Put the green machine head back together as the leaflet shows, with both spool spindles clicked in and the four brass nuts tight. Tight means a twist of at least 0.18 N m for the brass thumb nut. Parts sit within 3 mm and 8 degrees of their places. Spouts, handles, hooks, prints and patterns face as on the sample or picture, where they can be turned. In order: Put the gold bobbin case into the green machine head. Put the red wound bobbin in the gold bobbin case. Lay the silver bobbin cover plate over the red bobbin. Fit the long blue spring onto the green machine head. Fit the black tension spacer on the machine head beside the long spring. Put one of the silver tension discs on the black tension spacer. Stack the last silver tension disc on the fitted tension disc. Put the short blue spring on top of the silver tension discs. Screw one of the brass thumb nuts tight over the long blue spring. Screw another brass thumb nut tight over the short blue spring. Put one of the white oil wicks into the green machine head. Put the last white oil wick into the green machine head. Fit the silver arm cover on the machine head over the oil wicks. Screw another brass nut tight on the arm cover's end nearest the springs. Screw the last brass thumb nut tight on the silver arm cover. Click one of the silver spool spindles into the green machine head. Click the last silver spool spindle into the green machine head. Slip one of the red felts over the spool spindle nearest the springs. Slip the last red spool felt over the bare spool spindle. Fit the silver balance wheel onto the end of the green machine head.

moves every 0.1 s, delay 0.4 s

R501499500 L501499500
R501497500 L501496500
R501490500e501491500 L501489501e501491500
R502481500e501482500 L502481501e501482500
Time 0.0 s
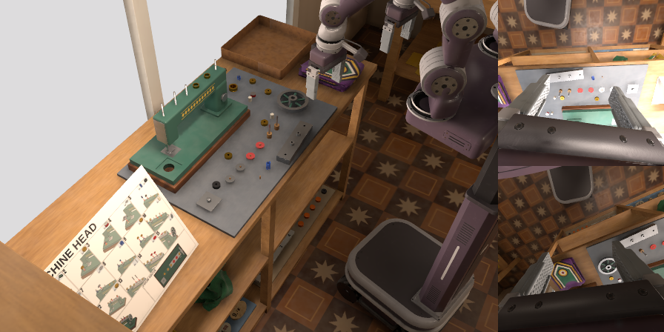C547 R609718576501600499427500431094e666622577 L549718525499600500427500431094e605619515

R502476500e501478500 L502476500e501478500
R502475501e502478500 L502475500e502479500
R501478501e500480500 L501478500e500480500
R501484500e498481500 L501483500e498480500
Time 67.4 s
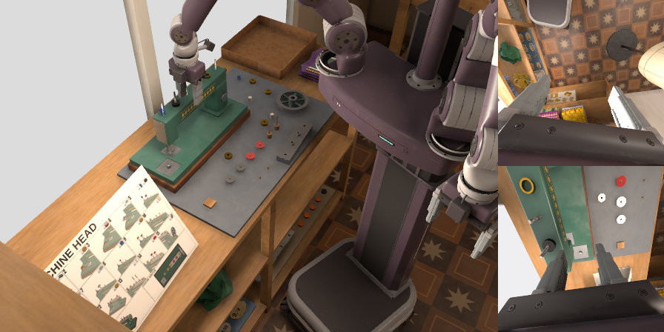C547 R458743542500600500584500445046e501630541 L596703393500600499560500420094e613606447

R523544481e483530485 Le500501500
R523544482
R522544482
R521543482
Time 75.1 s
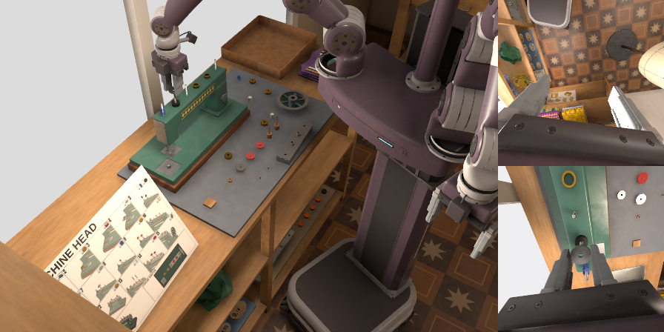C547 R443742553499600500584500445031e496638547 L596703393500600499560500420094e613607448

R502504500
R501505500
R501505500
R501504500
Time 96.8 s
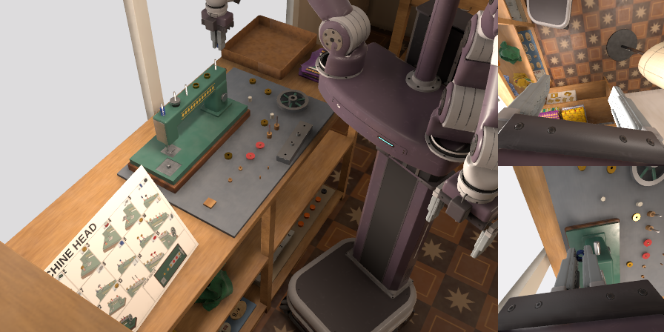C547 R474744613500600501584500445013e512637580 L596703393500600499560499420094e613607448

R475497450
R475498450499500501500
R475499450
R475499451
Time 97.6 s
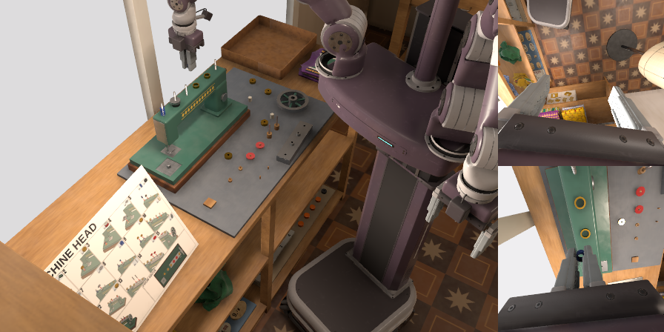C547 R453736572500600501583500445013e503632556 L596703393500600499560499420094e613607448

R495506489
R499507497
R501505500
hold
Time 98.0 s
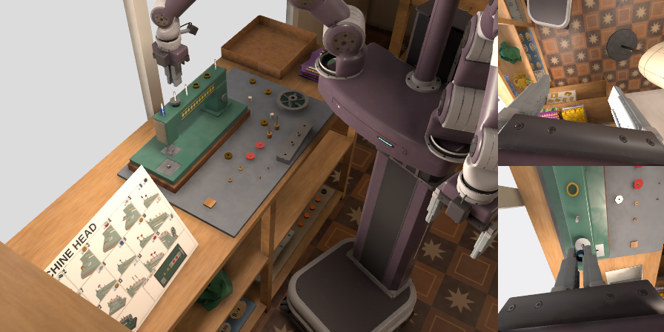C547 R444736554500600500584500445013e498635547 L596703393500600499560500420094e613607448

hold
hold
hold
hold
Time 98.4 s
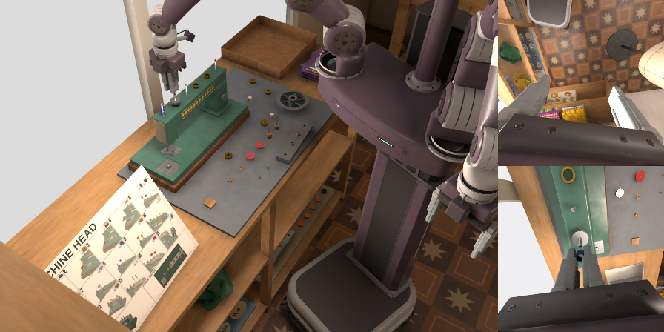C547 R442739552500600500584500445013e496638546 L596703393500600499560500420094e613607448

hold
R502499501
R503499501
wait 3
R501499501
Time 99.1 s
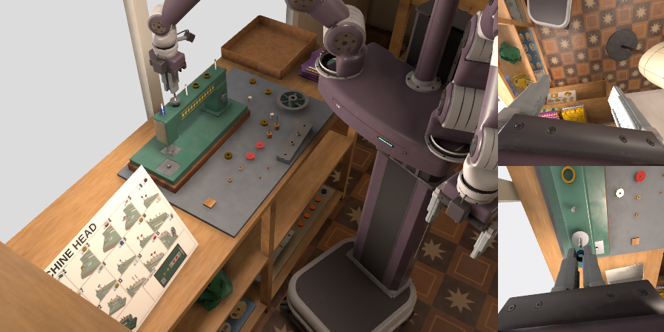C547 R442739552500600500584500445013e496638546 L596703393500600499560500420094e613607448

R502500502
R503500503
R503500503500501501500
R502500502
R502501501500500500500
R502503500
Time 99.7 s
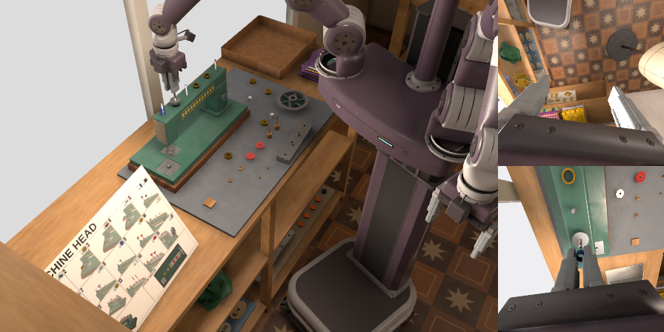C547 R443740552500600500584500445013e496638546 L596703393500600499560500420094e613607448

R501504500
R501504500
R501504500
R501504500
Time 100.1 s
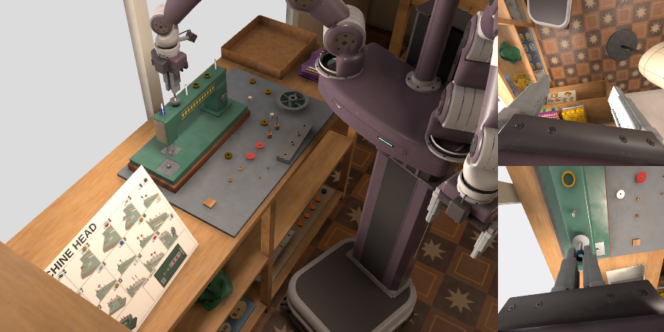C547 R443740553500600500583500444013e496638546 L596703393500600499560500420094e613607448

R501503501
R502503501
R502504500
R501504500
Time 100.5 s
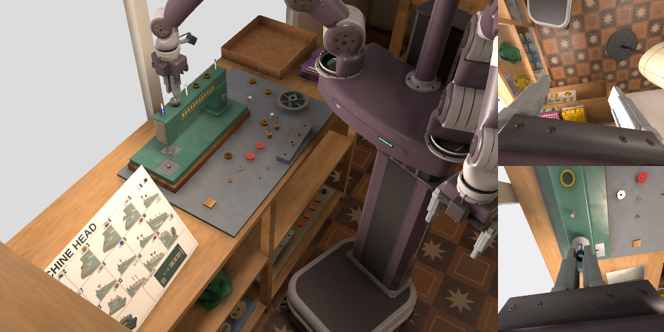C547 R443742553500600500583500445013e495639546 L596703393500600499560500420094e613607448

R501504500
R502504500
R502504500
R501504500
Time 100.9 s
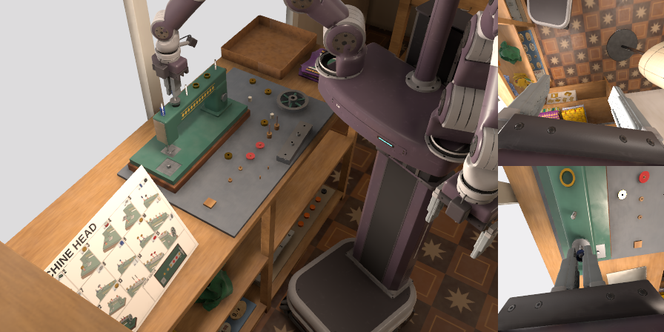C547 R443745553500600500583500445013e495640547 L596703393500600499560500420094e613607448

R501504500
R501504500
R501503500
R501502500
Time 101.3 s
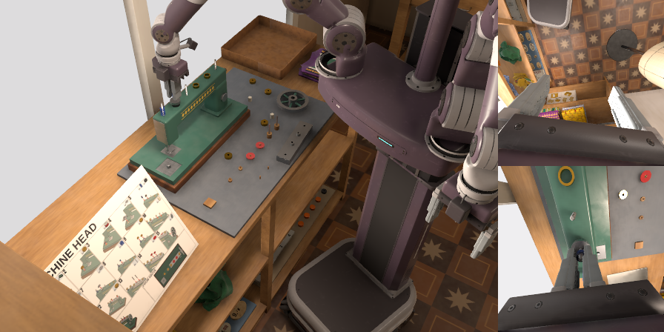C547 R443747553500600500583500445013e494642547 L596703393500600499560500420094e613607448

hold
hold
R502499500500500500512
hold
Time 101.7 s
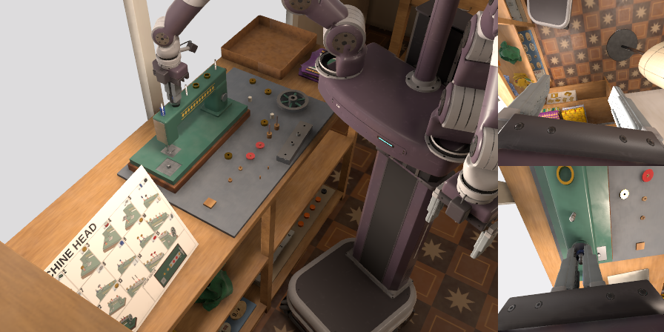C547 R443749553500600500583500445013e493643547 L596703393500600499560500420094e613607448

hold
hold
R501498501
R501494501
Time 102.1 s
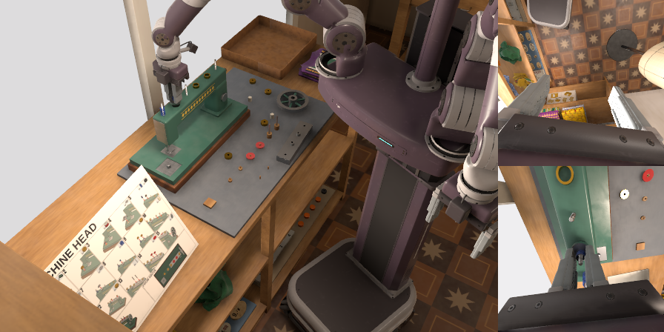C547 R443750553500600500583500445025e493643547 L596703393500600499560500420094e613607448

R502488500
R502480500
R503475499500500500516
R509479497
R516486494
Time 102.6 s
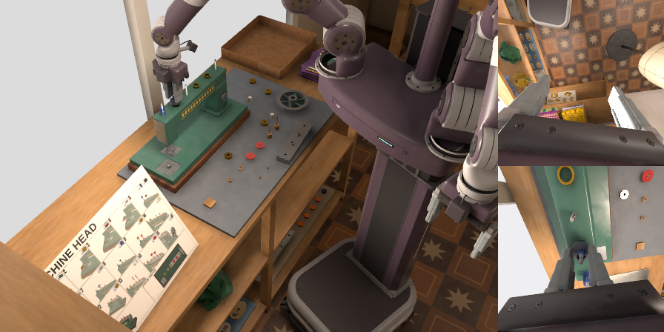C547 R443748553500600500583500445025e493643547 L596703393500600499560500420094e613607448

R525493489
R532500486
R532511489
R529522493e499499497 Le500501500
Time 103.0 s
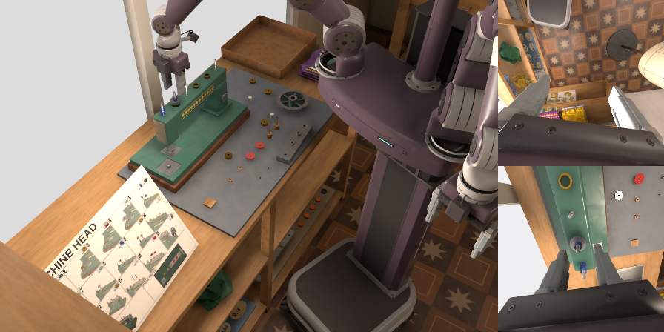C547 R445739552500600500583500445041e497637546 L596703393500600499560500420094e613607448

R525534496
R521544499
R520549500
R521549500
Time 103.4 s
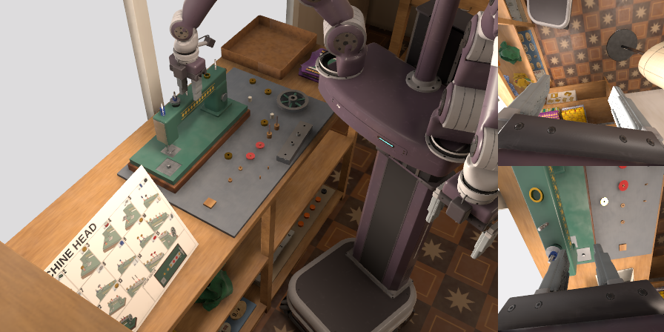C547 R457741547500600500583500445041e502631543 L596703393500600499560500420094e613607448

R522548500
R522547500
R522547500
R521545500499500501500
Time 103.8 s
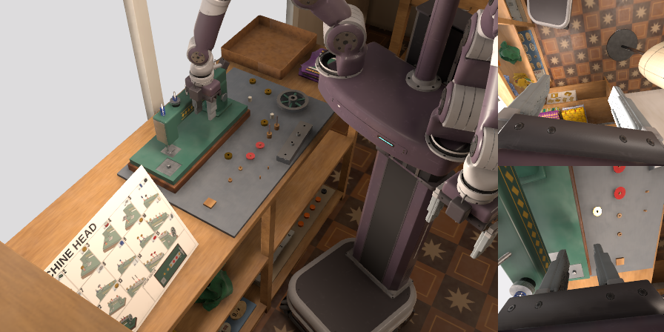C547 R468762546500600500583500445041e497639544 L596703393500600499560500420094e613608448

R517539501
R514531501
R510520500
R507512500
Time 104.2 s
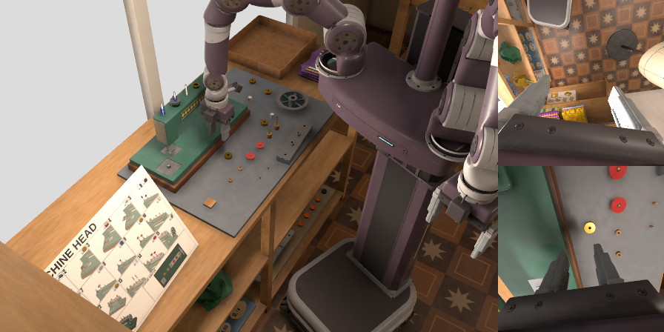C547 R476781546501600500583500445041e491655545 L596703393500600499560500420094e613608448

hold
R501500500
hold
hold
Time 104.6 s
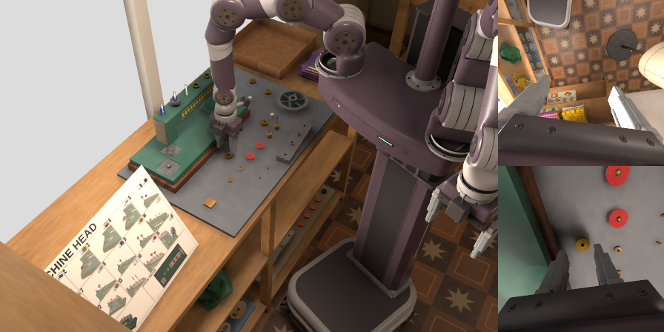C547 R482796546500600500583500445041e488668546 L596703393500600499560500420094e613608448

hold
hold
hold
R500499500
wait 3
R501504500
R502509500
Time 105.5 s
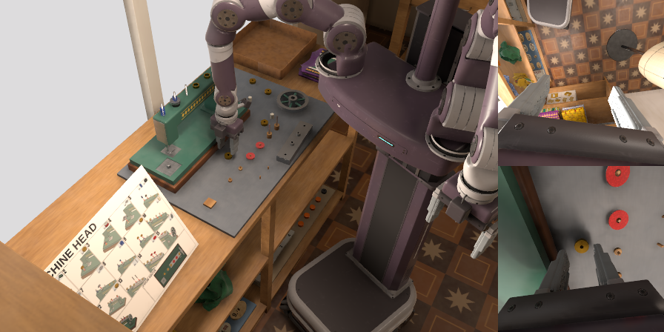C547 R482797546500600500583500444041e488669546 L596703393500600499560500420094e613608448

R502514500
R501517500
R502514500
R501509500
R501504500
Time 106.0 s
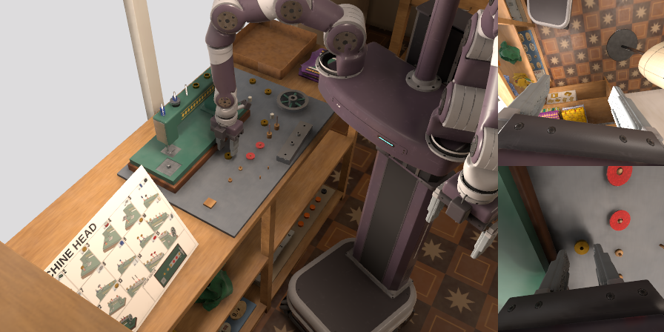C547 R482799546500600500583500444041e487671546 L596703393500600499560500420094e613608448

hold
hold
R501499500501500500460
hold
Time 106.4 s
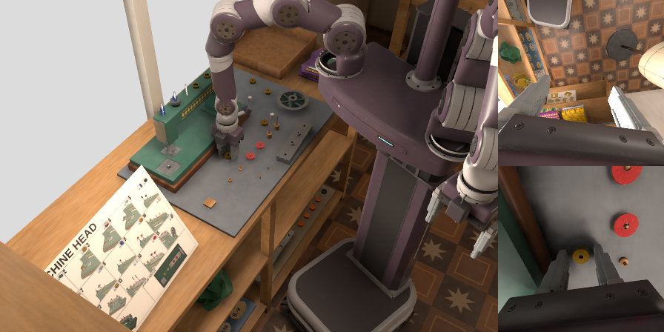C547 R482805546500600500583500444041e487678546 L596703393500600499560500420094e613608448

hold
hold
hold
hold
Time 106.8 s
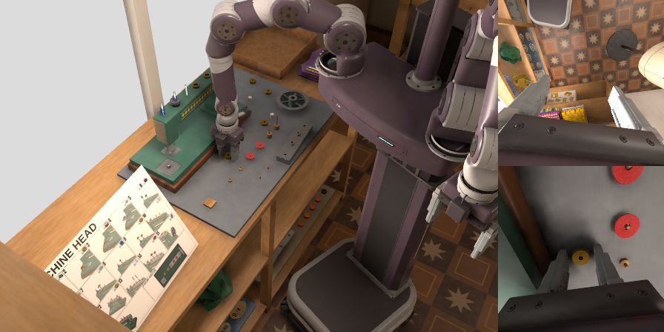C547 R483805546500600500583500444036e487678545 L596703393500600499560500420094e613608448

R501495500
R500488500
R496479498
R491471496
R485462494
R479456493
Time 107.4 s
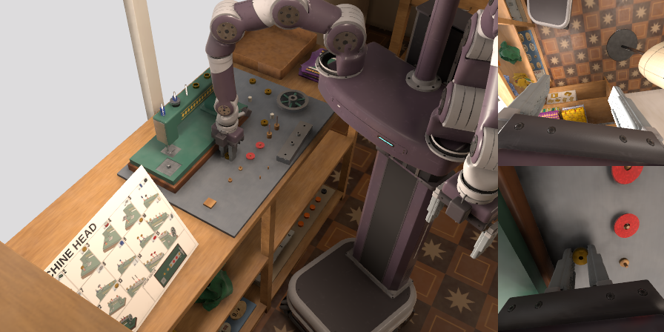C547 R483805546500600501583500444023e487677545 L596703393500600499560500420094e613608448

R477454492
R476452492
R476451491
R476452491
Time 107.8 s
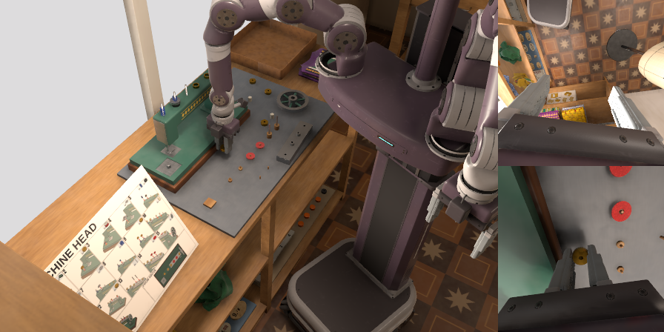C547 R478793544499600500583501445023e487666544 L596703393500600499560500420094e613608448

R476452491
R476452492
R476452492
R475453492
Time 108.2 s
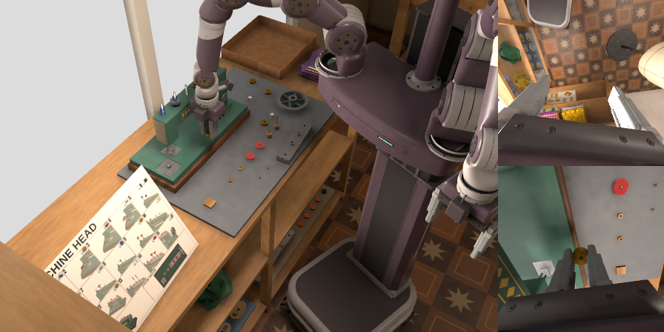C547 R469775541500600501583501444023e491648540 L596703393500600499560500420094e613608448

R474459494
R472468498
R468480504
R465491508
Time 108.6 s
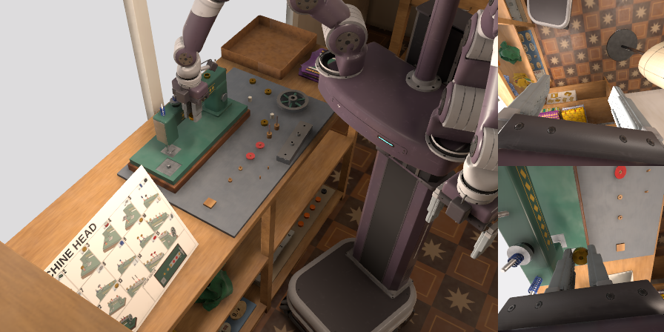C547 R457751537500600500583500445023e496636537 L596703393500600499560500420094e613608448

R471499508
R480503506
R490506503
R498507501
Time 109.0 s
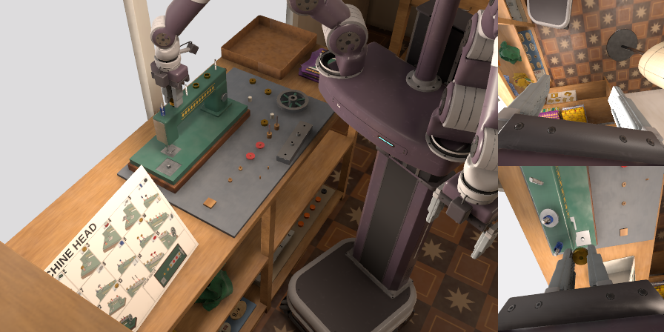C547 R444737536500600500583500445023e496635537 L596703393500600500560500420094e613608448

R502504500
hold
hold
R501499500
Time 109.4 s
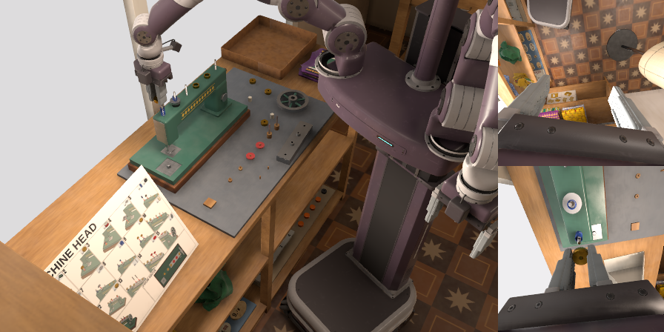C547 R434739538500600500583500445023e491642538 L596703393500600499560500420094e613607448

hold
hold
hold
R502499502
R503500503
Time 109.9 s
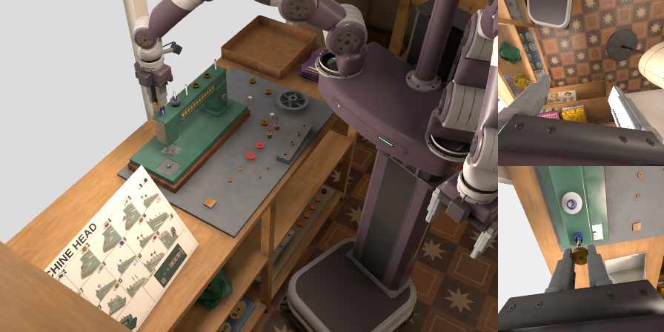C547 R434740538500600500583500445023e491643538 L596703393500600499560500420094e613607448

R504500504500499500500
R504499505
R503499505
R503500504
R503501502
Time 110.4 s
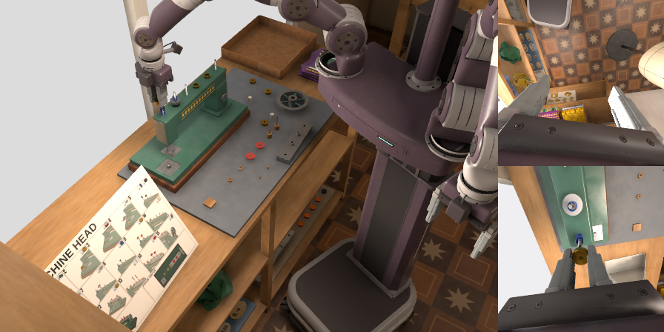C547 R434741539500600500583500445023e491643539 L596703393500600499560500420094e613607448

R502502500
R501503500
R501504500
R501504500
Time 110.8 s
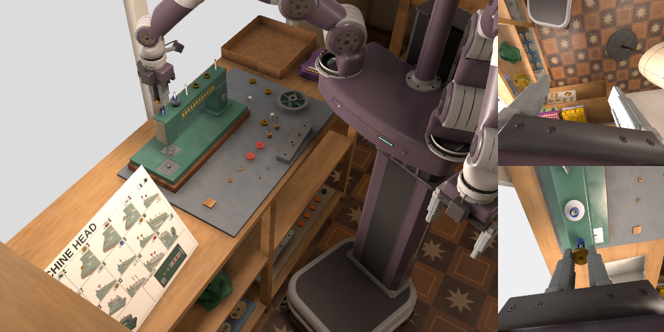C547 R435741541500600500584500445023e491642540 L596703393500600499560500420094e613607448

R501503500
R501503500
R502503500
R502503500
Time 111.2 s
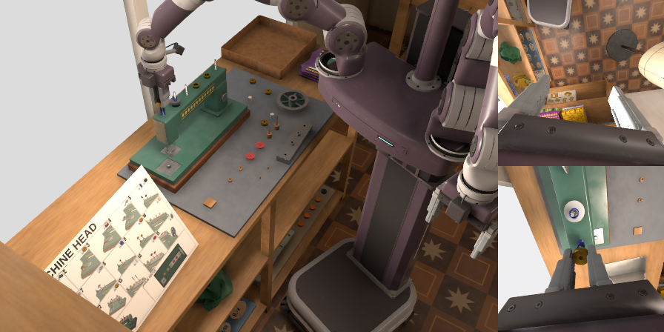C547 R435743541500600500584500445023e491643540 L596703393500600499560500420094e613607448

R501503500
hold
R501499500
hold
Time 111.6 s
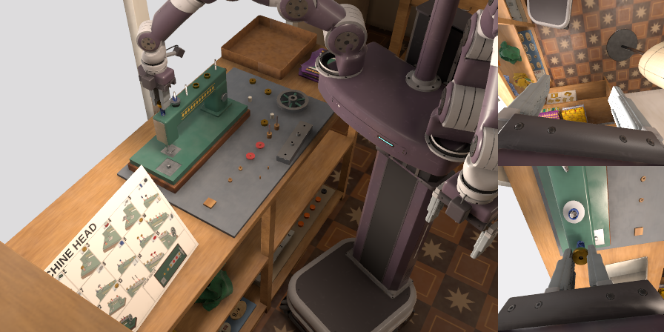C547 R435745541500600500584500445023e490644540 L596703393500600499560500420094e613607448

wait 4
R501499500500501500504
R501499500499516501500
R501499500499536501500
R501500500499548500500
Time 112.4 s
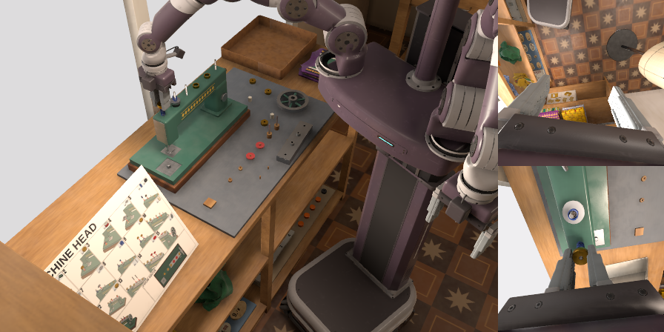C547 R435746541500600500584500445023e490645540 L596703393500600499560500420094e613608448

R501500500499551500500
R501500500499551500500
R501500500499551501500
R501500500499551501500
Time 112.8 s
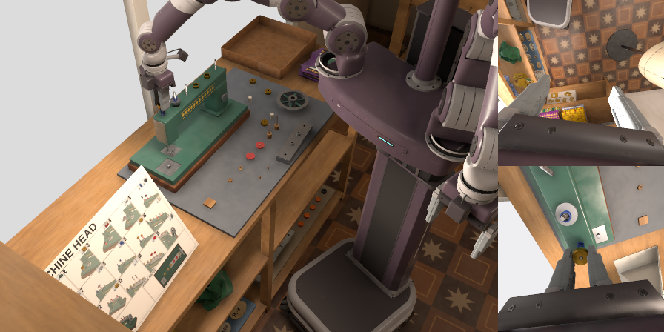C547 R435746541500600500566500425024e490645540 L596703393500600499560500420094e613608448

R501500500499551501500
R501499500499552501500
R501500500498552501500
R501500500498551501500
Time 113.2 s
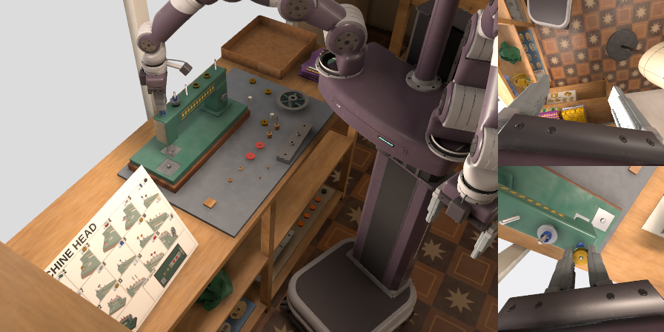C547 R435746541500600500495500400024e490645540 L596703393500600499560500420094e613607448

R501500500499551501500
R501499500499551501500
R501500500499551501500
R501500500499551501500
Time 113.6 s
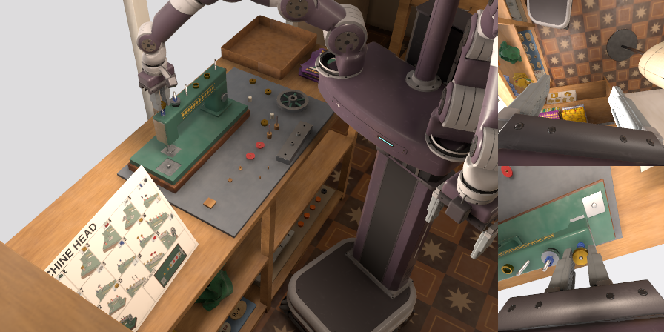C547 R435746541500600500425500433024e490645540 L596703393500600499560500420094e613608448

R501500500499551501500
R501500500499552501500
R501499500499551501500
R501500500499551501500
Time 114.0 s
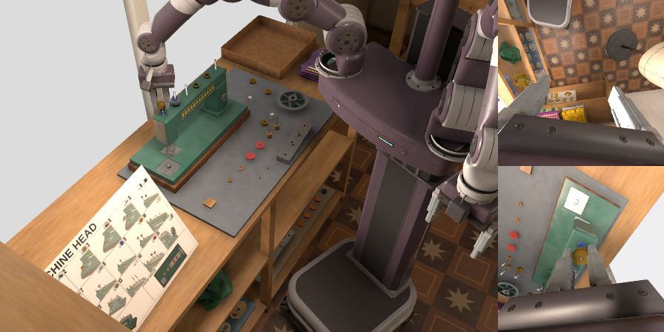C547 R435746541500600500400500505024e490645540 L596703393500600499560500420094e613608448

R501500500499551501500
R501500500500536501500
R501499500500515500500
hold
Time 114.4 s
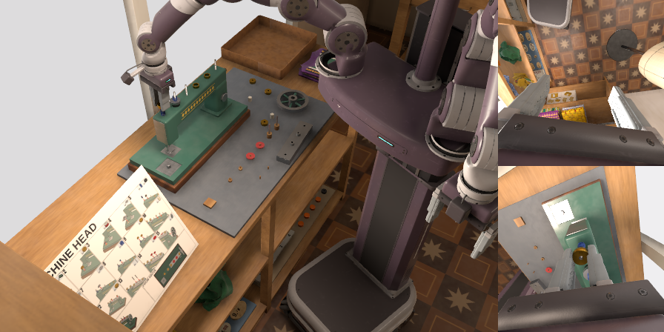C547 R435746541500600500426500567024e490645540 L596703393500600499560500420094e613608448

hold
R501500500500499500510
hold
hold
